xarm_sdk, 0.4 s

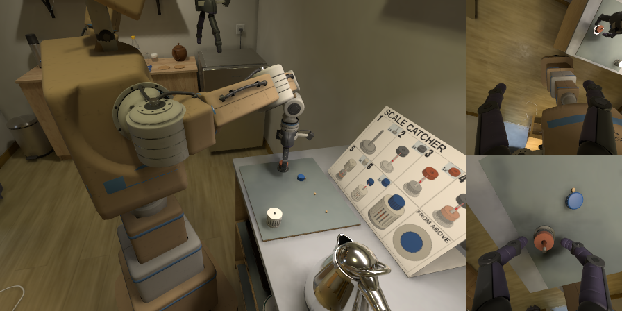R 496 -125 44, 0 0 -100, -70 -71 0, 56, tips 0 -37 146, 0 36 147. L 366 186 420, 0 0 -100, 0 -100 0, 126, tips 0 75 146, 0 -74 147. Base. Camera -62 -643 623, 43 68 -60, 84 -54 0
right.set_servo_cartesian([496.5, -125.2, 43.7, 179.9, -0.1, -44.6])
right.set_gripper_position(377)
right.move_thumb(0.0, -36.7, 145.7)
right.move_index(0.0, 35.8, 146.5)
left.set_servo_cartesian([365.7, 186.3, 420.4, 179.9, 0.1, 0.0])
left.set_gripper_position(850)
left.move_thumb(0.0, 74.6, 146.0)
left.move_index(0.0, -74.0, 146.6)
base.move(0.0, 0.0, 0.0)

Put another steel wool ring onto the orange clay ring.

right.set_servo_cartesian([492.3, -145.1, 85.8, 179.7, -0.1, -43.4])
right.set_gripper_position(381)
right.move_thumb(0.0, -36.9, 145.7)
right.move_index(0.0, 36.2, 146.6)
left.set_servo_cartesian([365.5, 187.0, 420.3, 180.0, 0.1, 0.0])
base.move(0.0, -0.1, 0.0)
